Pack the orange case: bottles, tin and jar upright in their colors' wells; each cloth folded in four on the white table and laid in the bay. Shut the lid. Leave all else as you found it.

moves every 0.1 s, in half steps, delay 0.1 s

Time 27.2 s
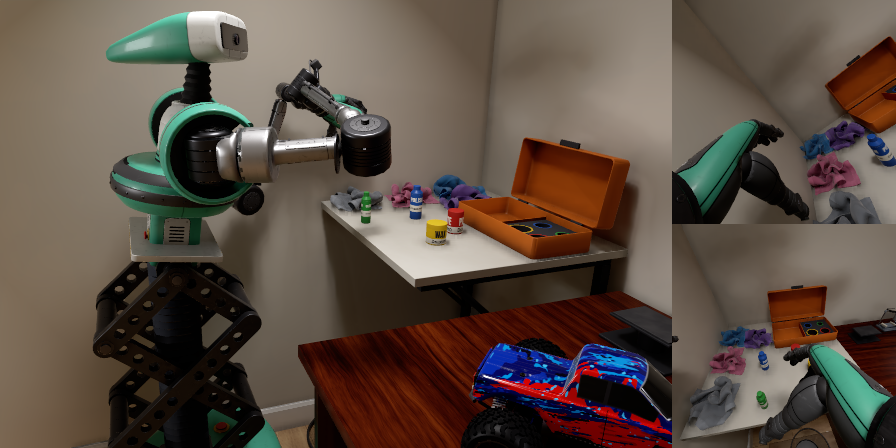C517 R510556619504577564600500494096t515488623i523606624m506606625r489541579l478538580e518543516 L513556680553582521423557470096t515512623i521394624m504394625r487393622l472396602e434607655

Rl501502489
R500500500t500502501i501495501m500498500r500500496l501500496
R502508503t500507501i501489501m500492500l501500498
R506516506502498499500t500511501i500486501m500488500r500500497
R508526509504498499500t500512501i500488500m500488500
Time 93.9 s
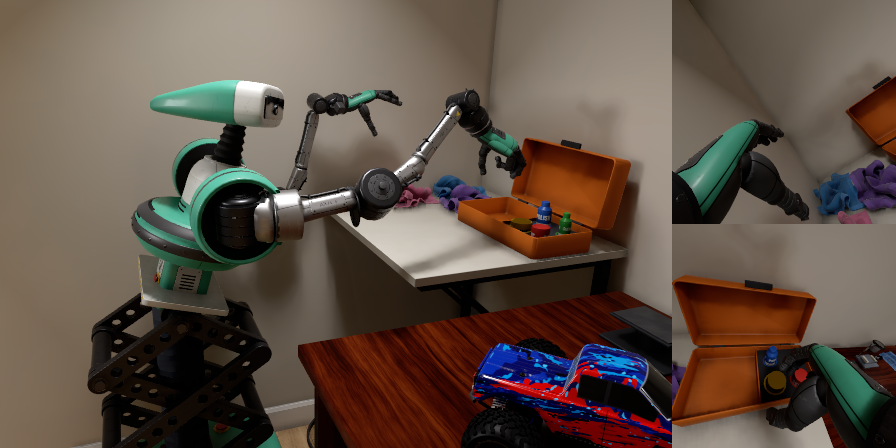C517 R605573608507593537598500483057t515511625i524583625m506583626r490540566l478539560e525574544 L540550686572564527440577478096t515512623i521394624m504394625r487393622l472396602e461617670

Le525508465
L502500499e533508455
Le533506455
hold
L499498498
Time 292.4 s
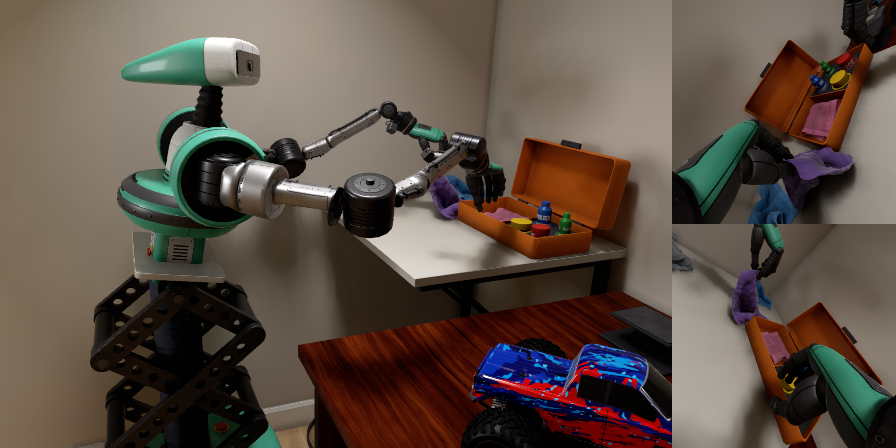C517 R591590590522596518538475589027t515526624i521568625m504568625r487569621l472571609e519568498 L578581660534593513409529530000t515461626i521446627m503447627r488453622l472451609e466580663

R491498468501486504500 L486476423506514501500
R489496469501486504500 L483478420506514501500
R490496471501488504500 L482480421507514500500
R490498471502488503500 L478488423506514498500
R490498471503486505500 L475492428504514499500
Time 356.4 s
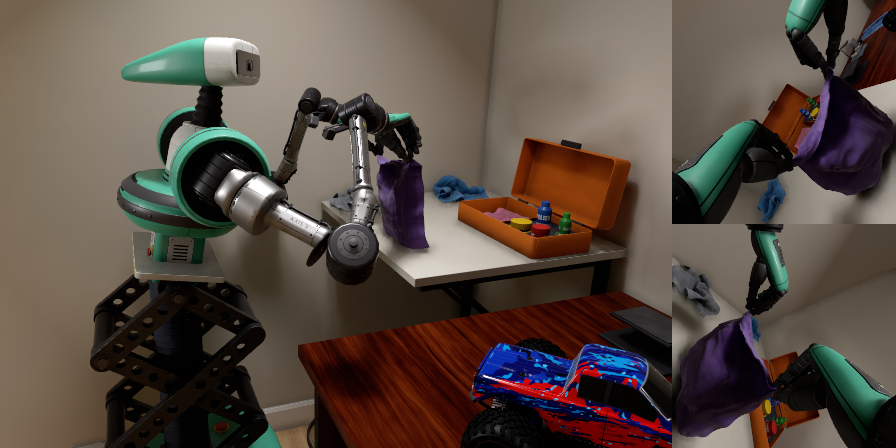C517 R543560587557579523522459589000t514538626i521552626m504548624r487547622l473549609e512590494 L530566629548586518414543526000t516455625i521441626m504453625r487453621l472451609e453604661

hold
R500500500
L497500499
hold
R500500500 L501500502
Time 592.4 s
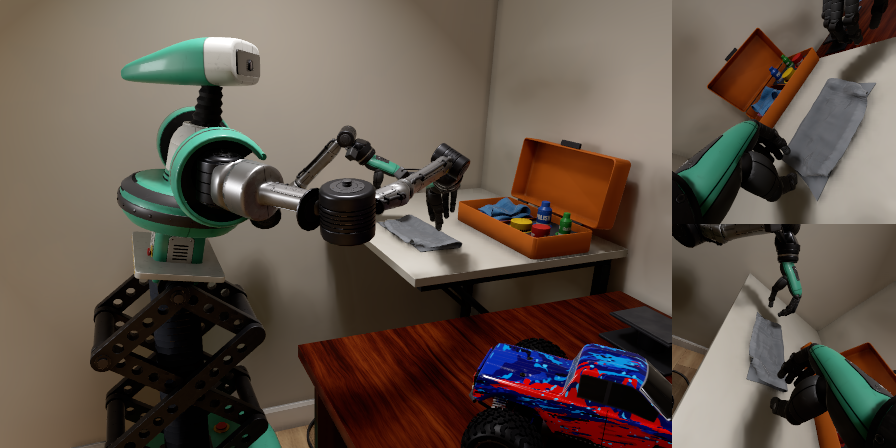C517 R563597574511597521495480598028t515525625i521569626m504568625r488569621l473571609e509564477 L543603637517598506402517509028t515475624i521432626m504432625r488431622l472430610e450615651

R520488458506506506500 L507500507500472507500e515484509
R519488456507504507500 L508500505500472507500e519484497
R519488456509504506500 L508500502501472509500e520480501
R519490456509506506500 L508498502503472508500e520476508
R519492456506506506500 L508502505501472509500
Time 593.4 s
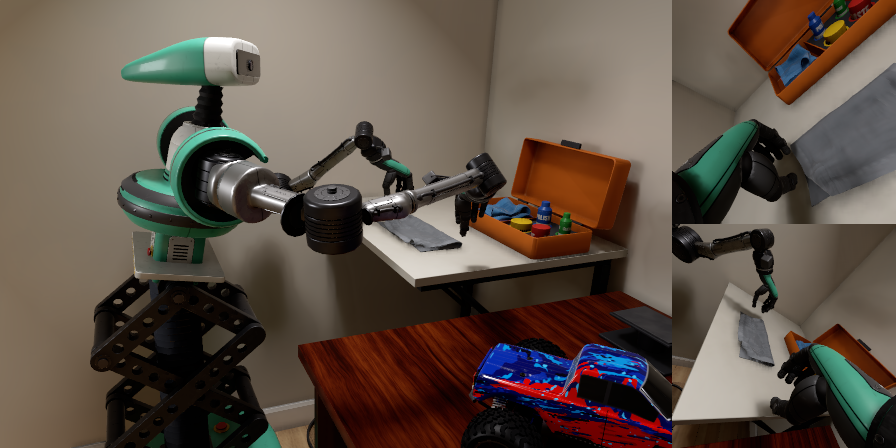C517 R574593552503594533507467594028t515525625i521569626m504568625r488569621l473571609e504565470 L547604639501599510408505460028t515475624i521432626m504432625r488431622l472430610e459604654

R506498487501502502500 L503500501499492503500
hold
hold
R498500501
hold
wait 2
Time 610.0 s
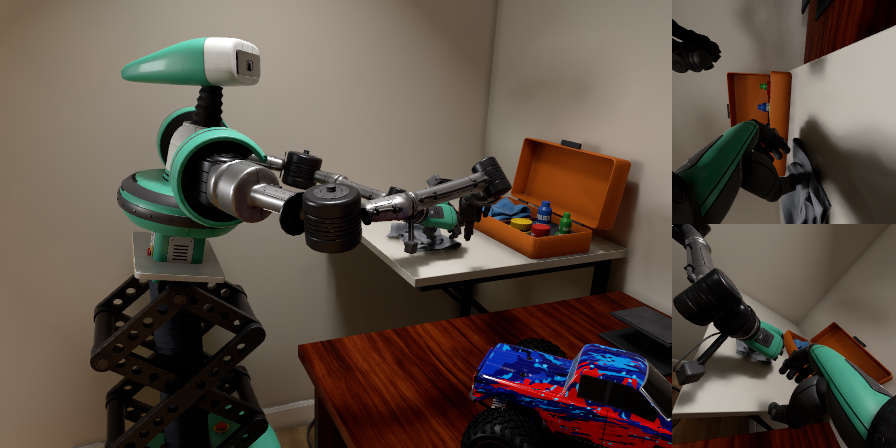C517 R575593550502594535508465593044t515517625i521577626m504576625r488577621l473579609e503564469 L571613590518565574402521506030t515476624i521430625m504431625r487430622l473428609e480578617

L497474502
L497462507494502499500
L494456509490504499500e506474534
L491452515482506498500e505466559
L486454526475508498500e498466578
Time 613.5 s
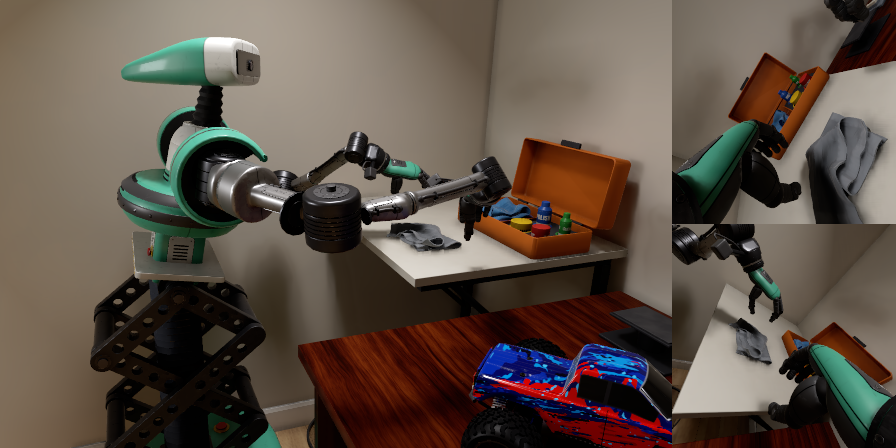C517 R575593550502594535508465593044t515517625i521577626m504576625r488577621l473579609e503564469 L553598611533590528406534500056t515488624i521418626m504418625r487418622l473417609e460604652

L471534495488482489500l500499500
L476532496489484490500
L482530498491488494500e475532488
L489520498495492496500
L494514499498494497500
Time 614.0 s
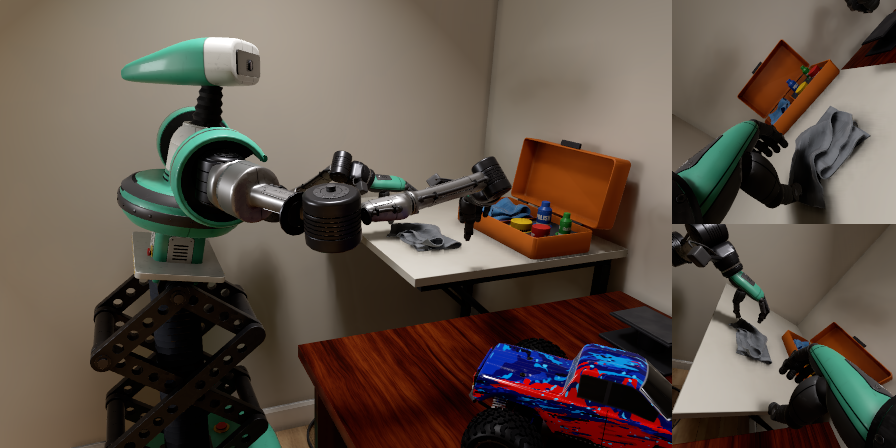C517 R575593550502594535508465593044t515517625i521577626m504576625r488577621l473579609e503564469 L547606610537590524410541484056t515489624i521418626m504418625r487418622l473415609e454611650

L497506499
hold
hold
L501504497
L501510494498500501500
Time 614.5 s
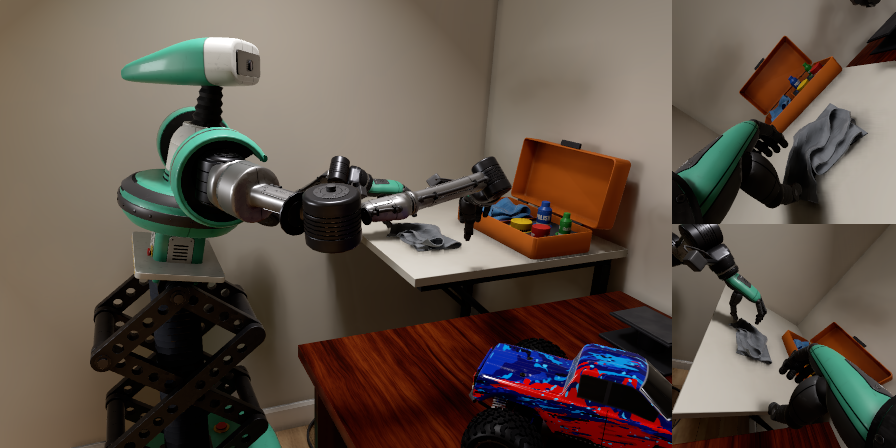C517 R575593550502594535508465593044t515517625i521577626m504576625r488577621l473579609e503564469 L547608610538589524411543481056t515489624i521418626m504418625r487418622l473415609e453613649

L500520493
L501526494
L502524496
L502514499
L499506498
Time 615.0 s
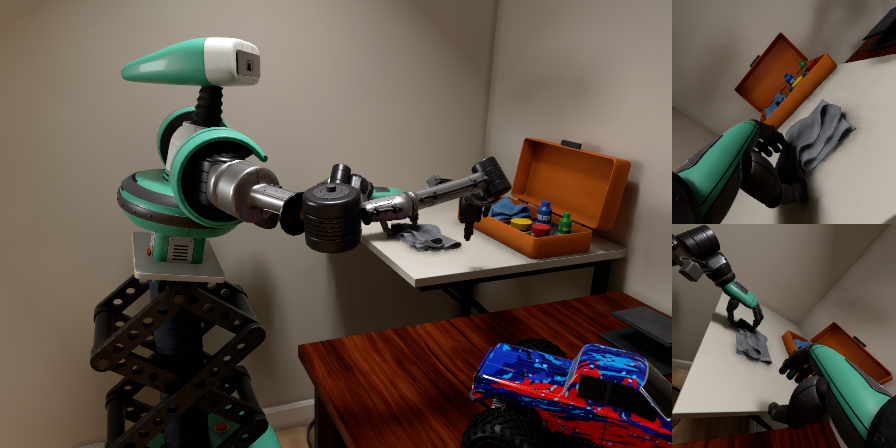C517 R575593550502594535508465593044t515517625i521577626m504576625r488577621l473579609e503564469 L547613609538590523411542481056t515489624i521418626m504418625r487418622l473415609e451614649

hold
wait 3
L498500501
L498502501
hold
hold
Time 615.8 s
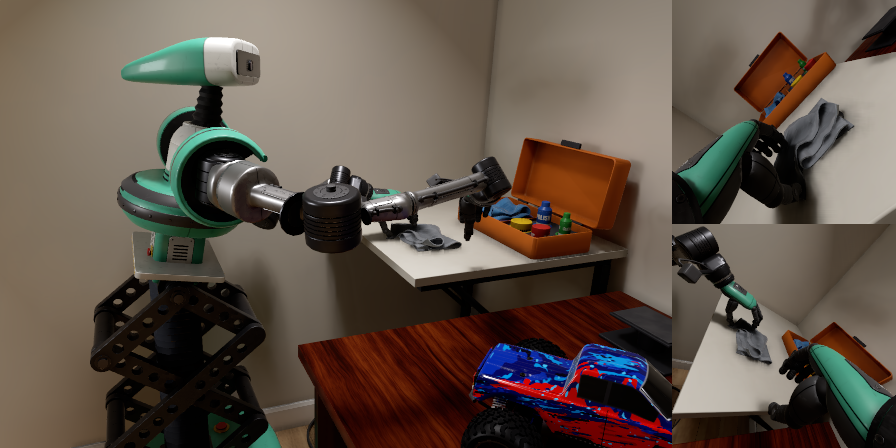C517 R575593550502594535508465593044t515517625i521577626m504576625r488577621l473579609e503564469 L547614609538590523411542481056t515489624i521418626m504418625r487418622l473415609e451615649

hold
L502502499501498502500
L501502494
L500502493500496500500
L501502490500494500500
L502502484500492500500
L503500479500492500500
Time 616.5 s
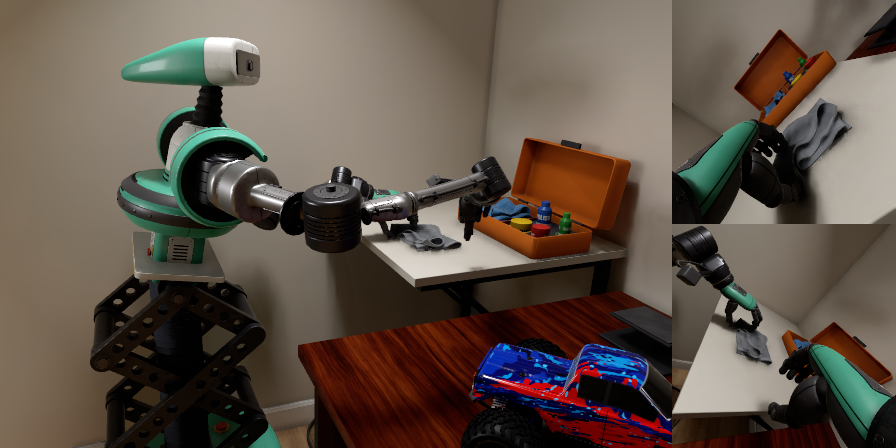C517 R575593550502594535508465593044t515517625i521577626m504576625r488577621l473579609e503564469 L547614607536590525412541478055t514488624i521418626m504418625r487418622l473415609e453615645

L505500478500490500500t502501500
L505502475500490500500t502502500
L505500478499488498500
L506500480500488500500t503503501
L507502478500490500500
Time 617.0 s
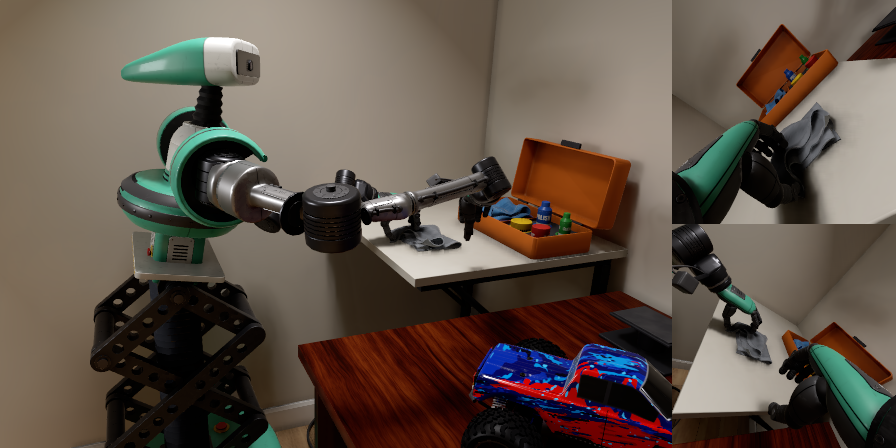C517 R575593550502594535508465593044t515517625i521577626m504576625r488577621l473579609e503564469 L548614602534590527414541470055t514487624i521418626m504418625r487418622l473415609e457614639

L507502478500490500500
L510502479500490500500
L510502479502490499500t503503500
L511500481502488499500t503504500
L512500482499488498500
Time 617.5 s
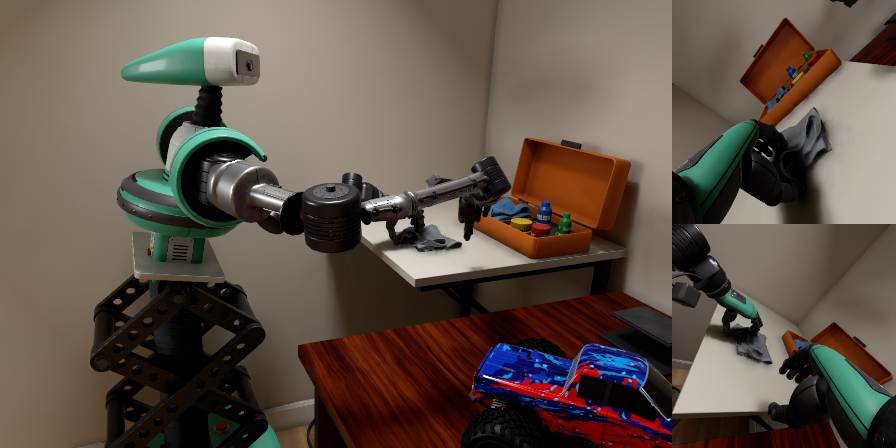C517 R575593550502594535508465593044t515517624i521577626m504576625r488577621l473579609e503564469 L550614596531590531417541462055t515488625i521418626m504418625r487418622l473415609e462611629

L514502481499490498500
L514502481500490500500
L513502484500490500500
L512502485500492500500
L510502489500494500500
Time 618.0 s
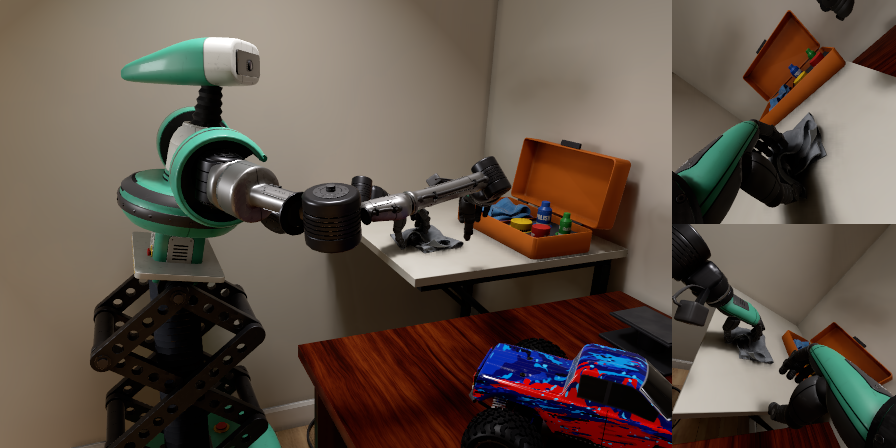C517 R575593550502594535508465593044t515517625i521577626m504576625r488577621l473579609e503564469 L554614591527590533422541453056t515489625i521418626m504418625r487418622l473415609e465608622

L506500494
L503500498501498497500t502502499
hold
hold
L501500502500500500500
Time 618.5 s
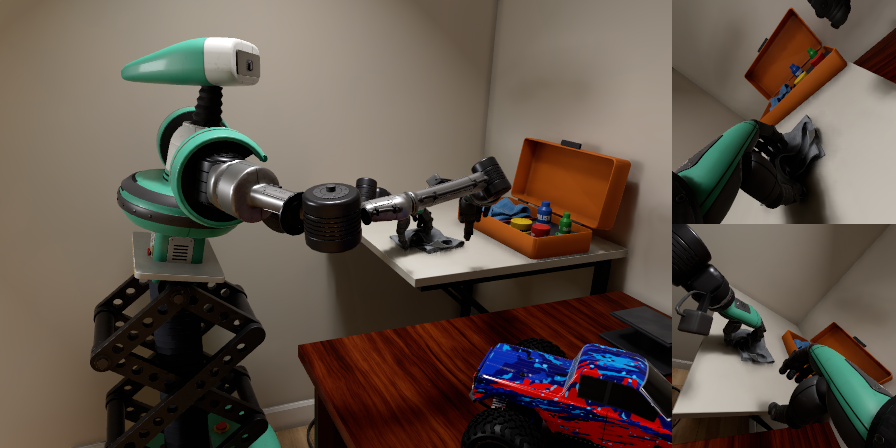C517 R575593550502594535508465593044t515517625i521577626m504576625r488577621l473579609e503564469 L555614590527590534423541452057t516490624i521418626m504418625r487418622l473415609e466607620

hold
L500496500t501500501
L500486500e509490506
L500474500t500499501e515480512
L500464500t499499500e520472516
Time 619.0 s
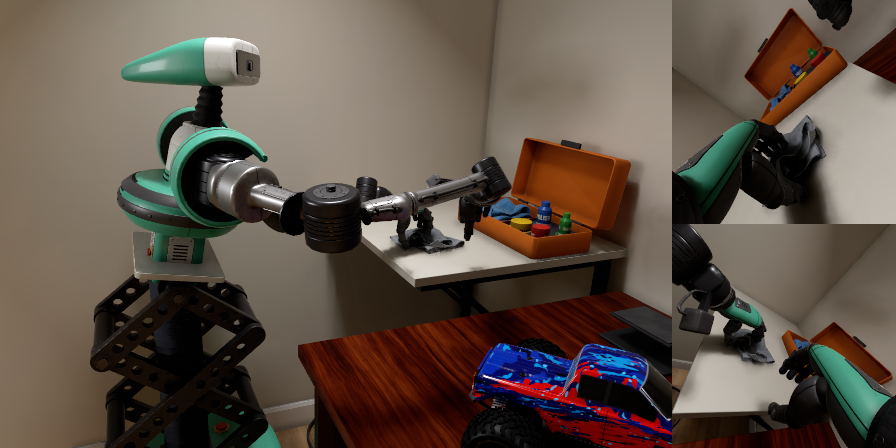C517 R575593550502594535508465593044t515517625i521577626m504576625r488577621l473579609e503565469 L555612590527590534423541452058t517490624i521418626m504418625r487418622l473415609e468605621

L498456508499504498500t499499500e520468530
L498452523497512499500t499499500e517468556
L497452540496520501500e509470580
L498458559493522500500e496476593
L498464566495522503500e487484585
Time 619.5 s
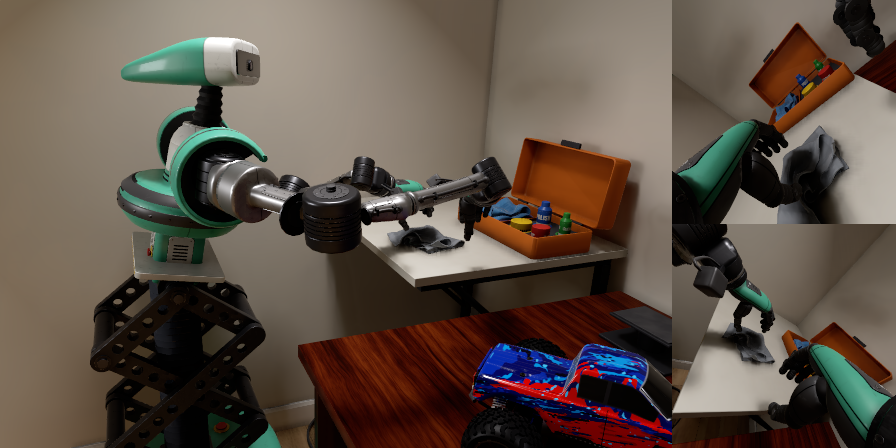C517 R575593550502594535508465593044t515517625i521577626m504576625r488577621l473579609e503565469 L555602594530590531419541457056t516489625i521418626m504418625r487418622l473415609e471599632

L498472566501522509500e483490569
L498480563505522511500e482492557
L498484563506520513500
L497488562506518513500
L498492552505516511500
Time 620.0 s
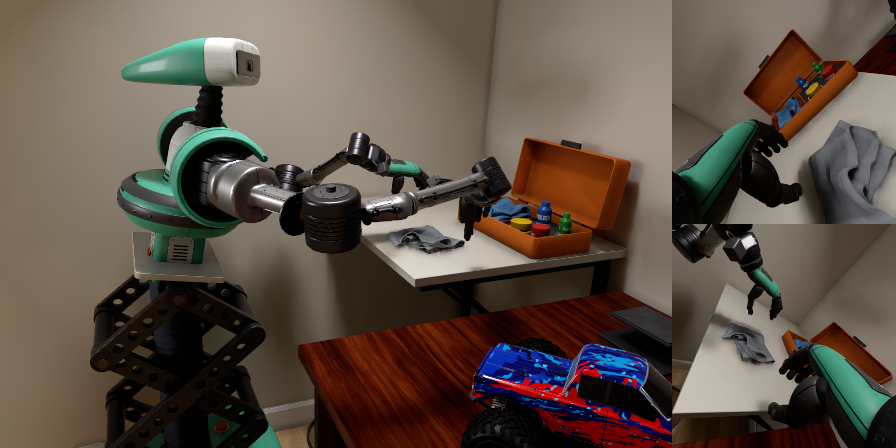C517 R575593550502594535508465593044t515517625i521577626m504576625r488577621l473579609e503565469 L554595611528592526409534475056t515489625i521418626m504418625r487418622l473415609e467595651

L498496537503512508500
L499498524503508505500
L500498514
hold
hold
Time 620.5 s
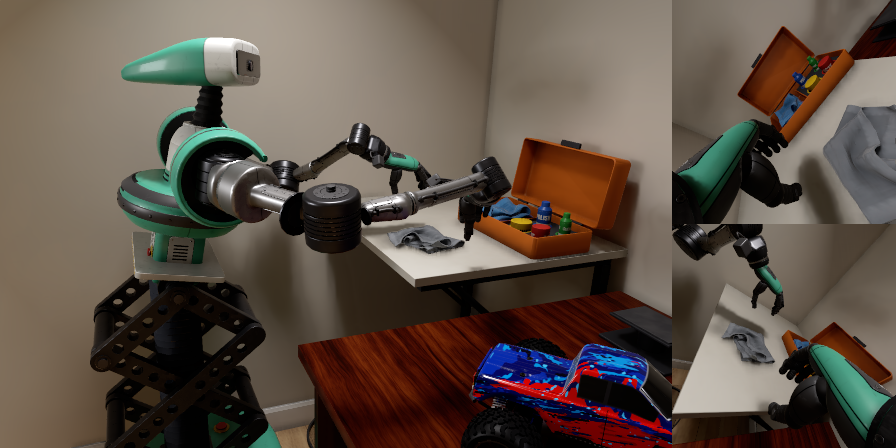C517 R575593550502594535508465593044t515517625i521577626m504576625r488577621l473579609e503565469 L554594621525593527405529485056t515489625i521418626m504418625r487418622l473415609e464594657

hold
R499500506497500499500 L499500503
R497498509492500498500 L502498506
R497498517487502494500 L503496508
R495500522482502495500 L504496509
R492504532477504494500 L506494513
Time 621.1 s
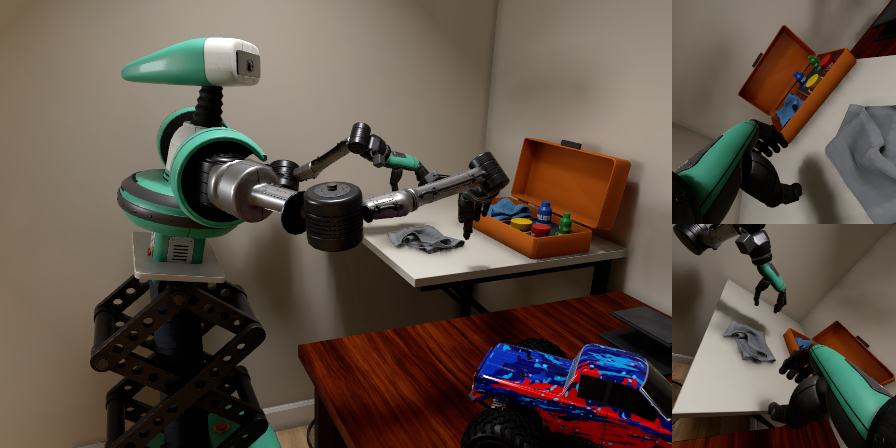C517 R575593552504595530508470595044t515517625i521577626m504576625r488577621l473579609e504564470 L554594622525593527405529485056t515489625i521418626m504418625r487418622l473415609e463594658

R490504540473504491500 L508492516
R489506545471504488500 L508492516
R487508546469504489500 L508492516501502497500
R485510550469504489500e522478533 L508492516
R486510552472504490500e527476542 L507492517
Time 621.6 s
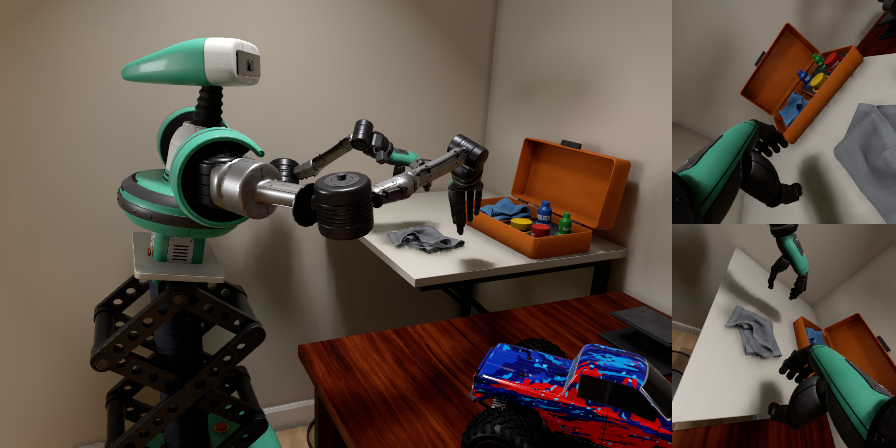C517 R572595561513599505509494599044t515517625i521577626m504576625r488577621l473579609e509561476 L557592626525593527406530486056t515489625i521418626m504418625r487418622l473415609e463593659

R485512553472504490500 L507492517e498492508
R483518554472504490500 L508494516
R481518558480504487500 L508488516501500497500
R479530559488502486500 L507494517
R479538559497500485500 L508492516
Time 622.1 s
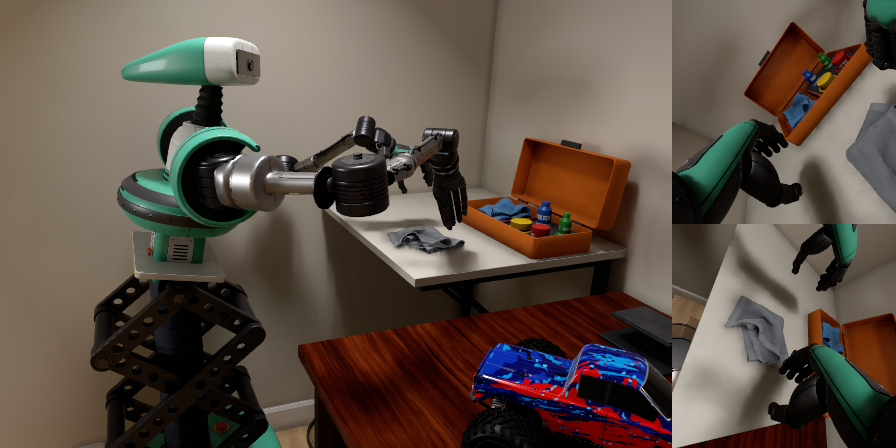C517 R568599575523595480514518597044t515517625i521577626m504576625r488577621l473579609e515555488 L559590630526593527406531486056t515489625i521418626m504418625r487418622l473415609e463591661

R480550554503500486500 L509492513
R488550532503500491500 L506494513
R495546508 L505494511501500497500
R498532497 L504496507
R499522496 L502498503
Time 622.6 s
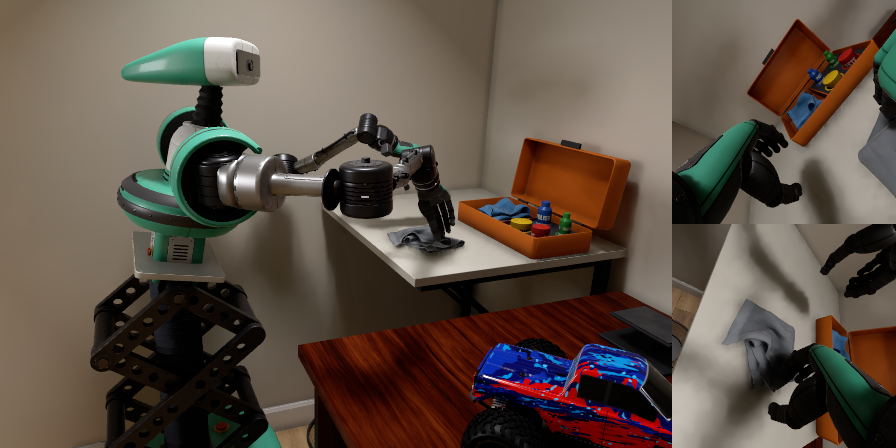C517 R565612585531593479516516597044t515517625i521577626m504576625r488577621l473579609e517559492 L561588634527592527406532486056t515489625i521418626m504418625r487418622l473415609e463590662

R501510497
R501504497 L498498501
hold
hold
R499498496
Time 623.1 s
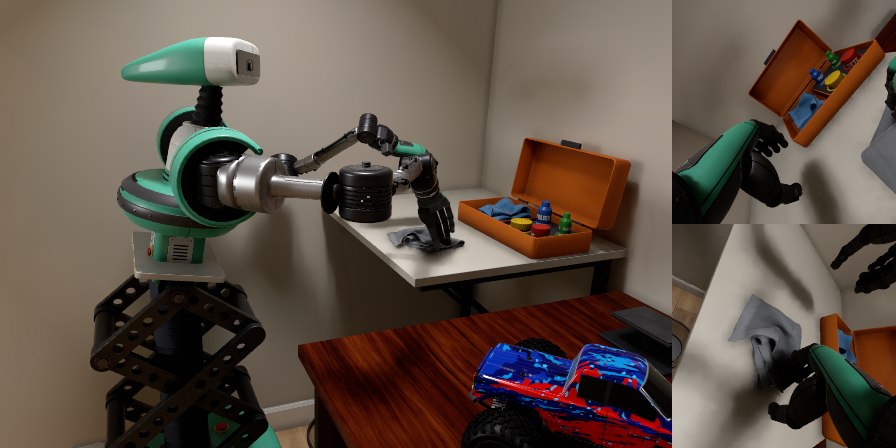C517 R565614585531593480516516597044t515517625i521577626m504576625r488577621l473579609e517560492 L561588635528592527406532486056t515489625i521418626m504418625r487418622l473415609e462590662

R498498489
R495500482
R495500477
R493500471502502499500
R491500465
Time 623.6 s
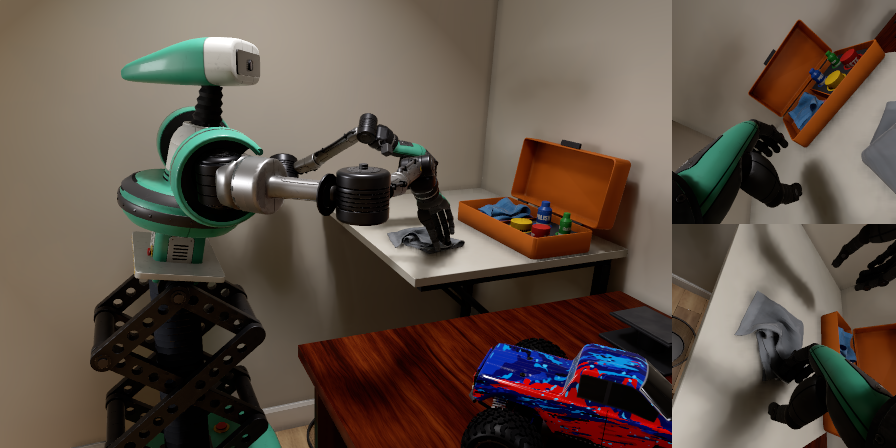C517 R564614581531593480516516597044t515517625i521577626m504576625r488577621l473579609e516560489 L561588635527592527406532486056t515489625i521418626m504418625r487418622l473415609e462590662

R490502459
R490502459
R486496464
R481488472e484490475
R481478482501498502500
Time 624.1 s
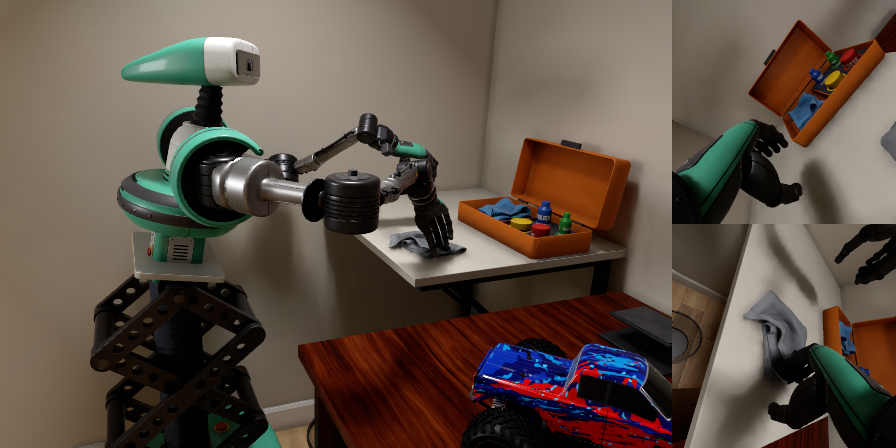C517 R560614570532593480517515597044t515517625i521577626m504576625r488577621l473579609e510560478 L561588635527592527406532486056t515489625i521418626m504418625r487418622l473415609e462590662

R481472489503496501500
R481470496504494502500
R482470505507492503500
R483470514507490503500
R483470521507490503500
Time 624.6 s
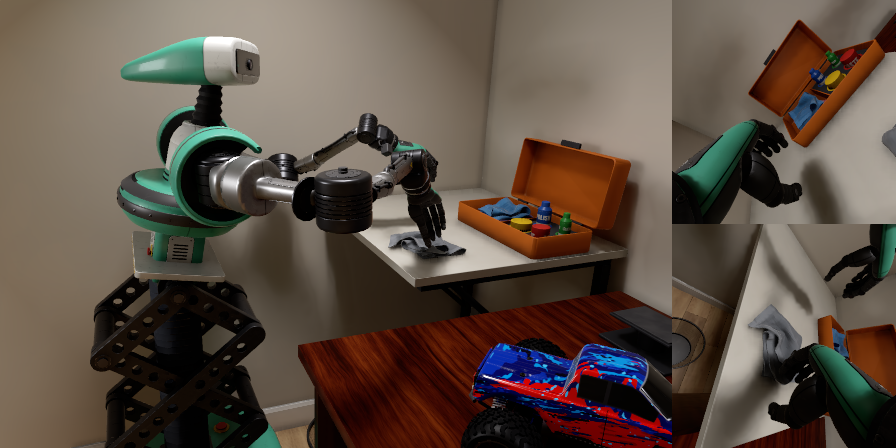C517 R556607569531594486512511599044t515517625i521577626m504576625r488577621l473579609e508559475 L561588635527592527406532486056t515489625i521418626m504418625r487418622l473415609e462590662

R485474524506492501500
R486480523504494502500
R490486518503496501500
R496490512503498501500
hold
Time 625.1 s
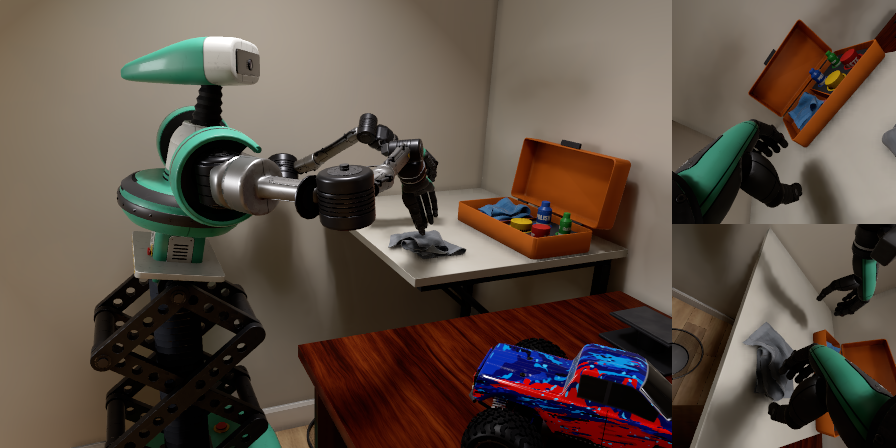C517 R552601575531595491505507600044t515517625i521577626m504576625r488577621l473579609e509558476 L561588635527592527406532486056t515489625i521418626m504418625r487418622l473415609e462590662

hold
hold
R493500507t500506500i500494500m500495500r500495500l500494500
R487500516503504501500
R481500526506506501500t500506500i500494500m500495500l500494500
R477500534507510500500t500501500i500498500m500499500r500495500l500496500
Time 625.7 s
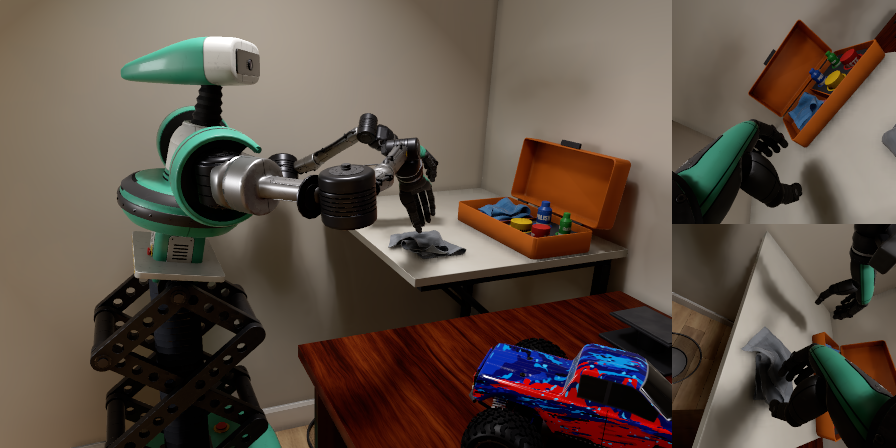C517 R550601579530595493508505600033t515523625i521571626m504572625r488572621l473573609e510558478 L561588635527592527406532486056t515489625i521418626m504418625r487418622l473415609e462590662

R470504541508512502500t500505499i500496499m500499500e511494517
R466508546510514501500t500502500i500498500m500498500r500499500
R467510548510516501500t500503500i500497500m500499500r500499500
R469514547511516502500t500506499i500496500m500498500
R472526545507516500500t500499500i500501500
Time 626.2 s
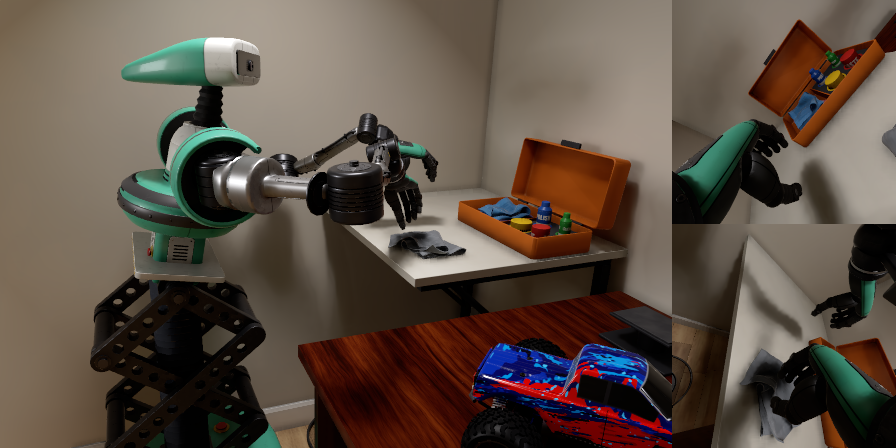C517 R542603589528596496519498598027t515526624i521567626m504570625r488569621l473571609e513558482 L561588635527592527406532486056t515489625i521418626m504418625r487418622l473415609e463590662

R476538540503516501500t500498500i500502500
R483542528500512500500
R493536514500506500500
R496526505500502500500
R498516501e501500502
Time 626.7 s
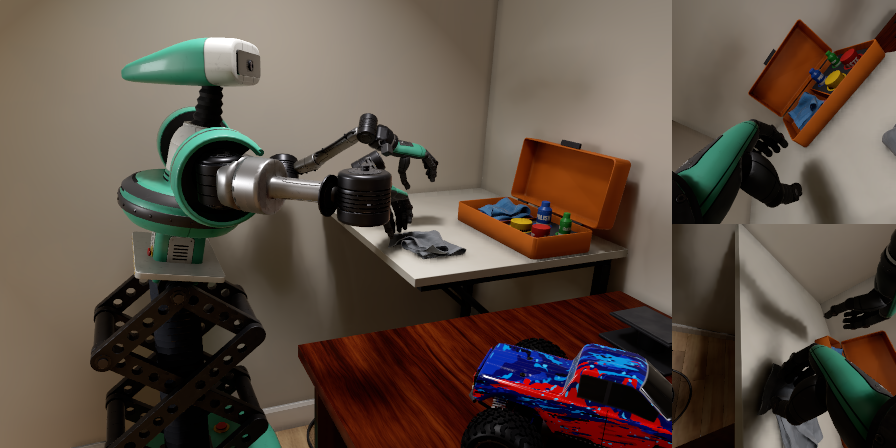C517 R538613597527596496529496596028t515525624i521569626m504569625r488568621l473571609e517561490 L561588635527592527406532486056t515489625i521418626m504418625r487418622l473415609e463590662

R500508500
R500502500
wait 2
R500502500
R502504499
R502510499
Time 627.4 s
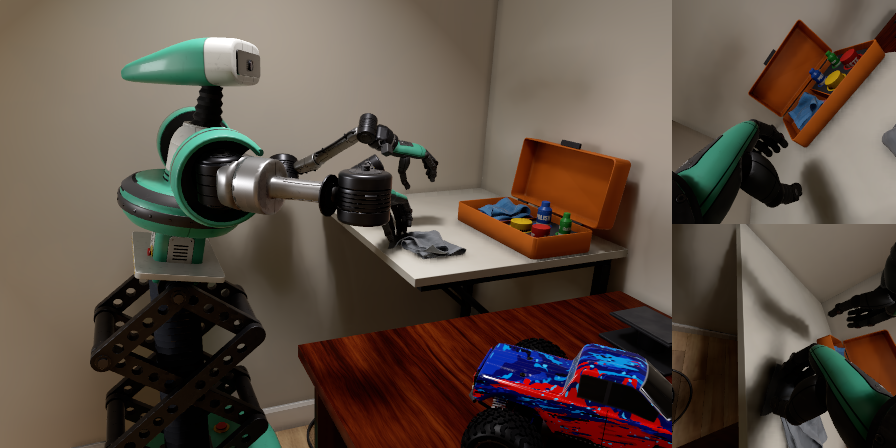C517 R538615597527596496529496596028t515525624i521569626m504569625r488568621l473571609e517562490 L561588635527592527406532486056t515489625i521418626m504418625r487418622l473415609e463590662

R503512501500502500500
R503510501
R501508502
R500504500
hold
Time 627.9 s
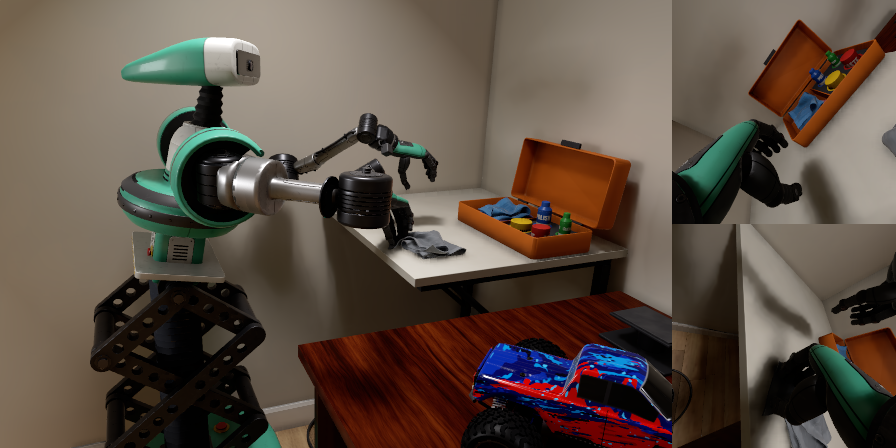C517 R538617597527596495530496595028t515525624i521569626m504569625r488568621l473571609e517563491 L561588635527592527406532486056t515489625i521418626m504418625r487418622l473415609e463590662

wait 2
R500500500
R500504500
R502506499
R502506499
R502508499
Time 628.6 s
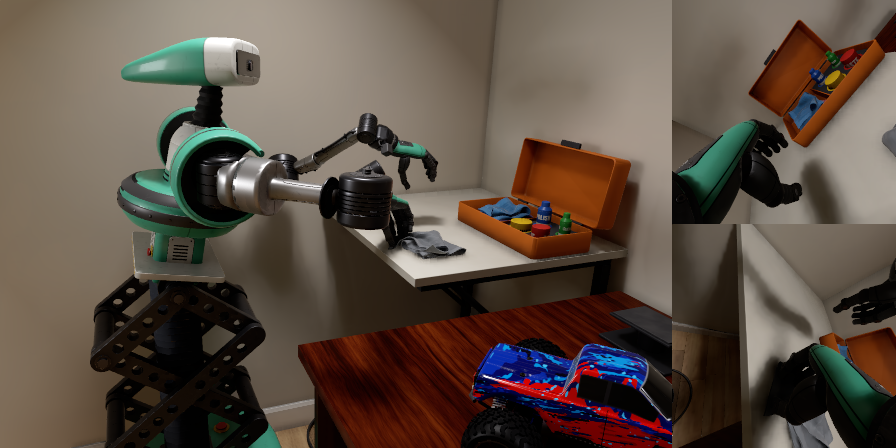C517 R538618597527596496530496595028t515525624i521568625m504569625r488568621l473571609e517563491 L561588635528592527406532486056t515489625i521418626m504418625r487418622l473415609e463590662

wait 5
R502508499500500500500
hold
R501506497500500500500
hold
R502508499t500501501
hold
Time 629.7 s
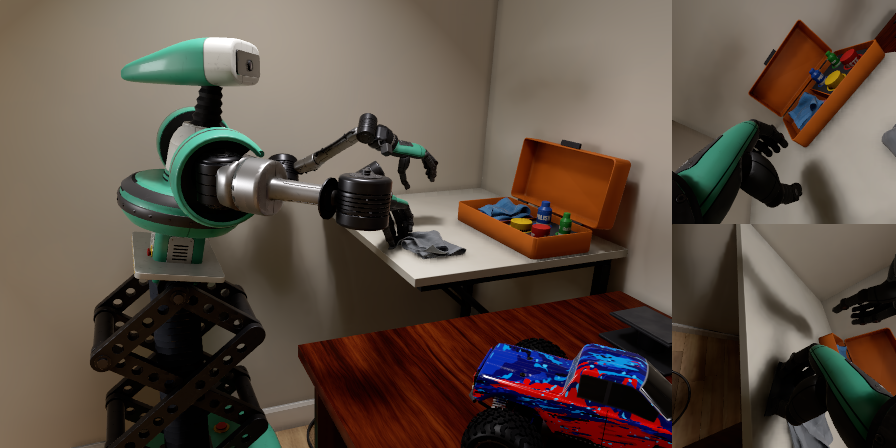C517 R538618597527596497530495595028t515525624i521568625m504569625r488568621l473571609e517563490 L561588635528592527406532486056t515489625i521418626m504418625r487418622l473415609e463590662

hold
Rt501500500
R503508498
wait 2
Rt500506500i500495500m500495500r500496500l500495500
hold
Ri500495500m500495500r500496500l500495500
